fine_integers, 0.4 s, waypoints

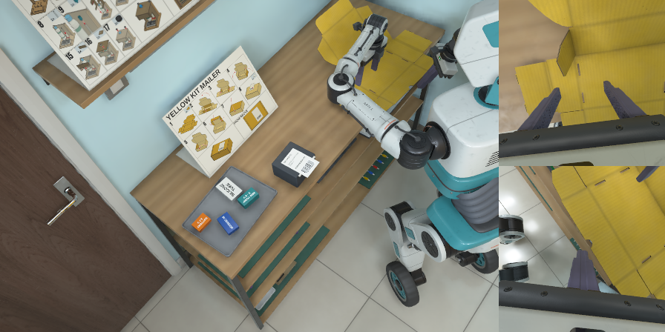R 450 -80 23, 20 35 -92, 96 -27 10, 0. L 560 104 71, 7 4 -100, 42 -91 -1, 92. Base. Camera -531 778 1400, 56 -6 -83, -34 -93 -15
45008,-8043,2345,-23170,-17959,-5601,0,55997,10398,7057,-30411,-6649,-1211,9159,0,0,0

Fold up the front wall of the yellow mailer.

44137,-8748,2161,-22632,-18858,-5087,0,56127,10415,1181,-30473,-6674,-1350,9159,8,6,3
